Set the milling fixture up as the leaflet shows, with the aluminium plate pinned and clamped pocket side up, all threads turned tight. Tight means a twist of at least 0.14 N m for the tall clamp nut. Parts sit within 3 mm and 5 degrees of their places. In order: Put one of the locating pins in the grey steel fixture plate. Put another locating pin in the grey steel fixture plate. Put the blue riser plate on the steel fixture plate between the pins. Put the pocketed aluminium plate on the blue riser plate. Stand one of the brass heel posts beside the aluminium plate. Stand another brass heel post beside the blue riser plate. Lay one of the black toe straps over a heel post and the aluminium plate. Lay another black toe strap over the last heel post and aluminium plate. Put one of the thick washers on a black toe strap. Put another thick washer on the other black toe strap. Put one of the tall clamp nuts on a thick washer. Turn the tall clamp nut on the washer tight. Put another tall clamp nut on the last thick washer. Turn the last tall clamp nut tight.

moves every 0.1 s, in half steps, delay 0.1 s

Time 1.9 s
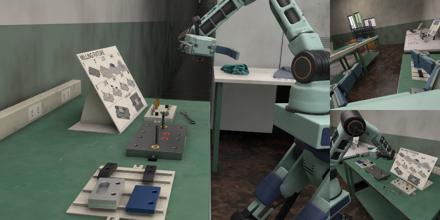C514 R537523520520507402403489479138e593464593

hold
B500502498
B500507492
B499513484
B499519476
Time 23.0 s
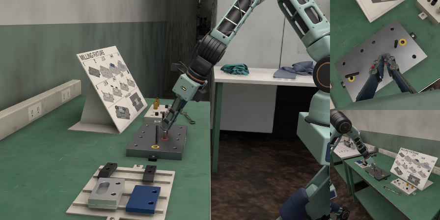C514 R504581528458587524548499588009e588464551

R500502500499500499510
R500502500499500499509
hold
hold
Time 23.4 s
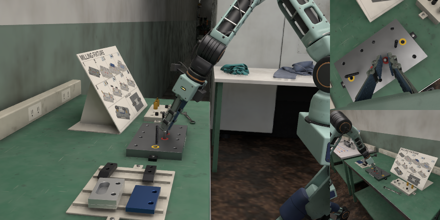C514 R504582528458588523548499588018e588464552

R500496500
R500480500
R500460500
R500444500e534478491
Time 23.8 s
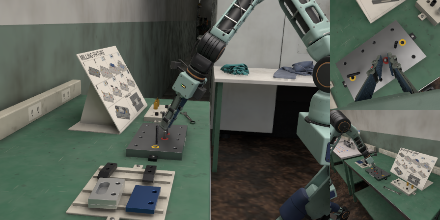C514 R504579528458588523548500588018e590463551

R500442500e535480492
R500462500e522486494
Re506496497
hold
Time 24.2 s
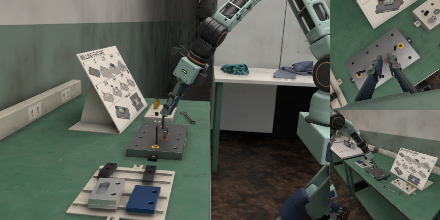C514 R504569528458588523548500588018e596459549

R500500500
R500496497500500500540
R500484489500500500540
R498472473501500501540
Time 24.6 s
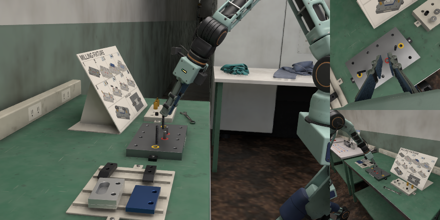C514 R504568527458588523548500588024e597459549

R495476441500500500540
R492486407500496500540e464502471
R488494387500492500540e450508469
R490500380500488500539e445512465
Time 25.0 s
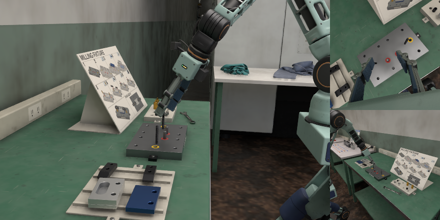C514 R503564512457588522546500589077e593458544

R491502373500484500500e441516461
R491502373500484500500e441520458
R489500374497484500500e442522454
R489502377497484500500e445524451
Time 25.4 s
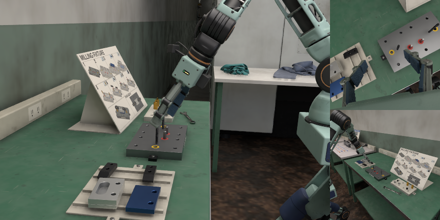C514 R500564484455588518536499593109e580461535

R491502373499482501500e442528445
R489502374499482501500e446530441
R491500376497484500500e450532436
R491502376499484499500e454536432
